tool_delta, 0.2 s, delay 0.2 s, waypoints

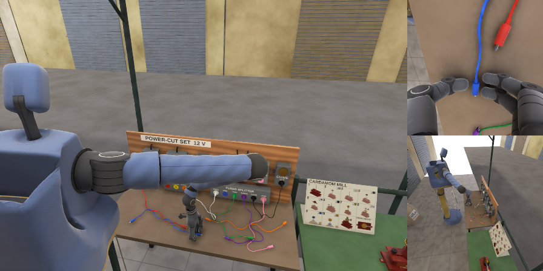R -56 1192 1037, 14 99 -3, 25 0 97, 25, tips 0 -24 159, 15 23 160, -15 23 160. Base. Camera 1197, -1 46 89, 100 1 0

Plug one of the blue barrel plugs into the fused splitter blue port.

R503500500500500500499t500502500i500498500m500498500 B500500500
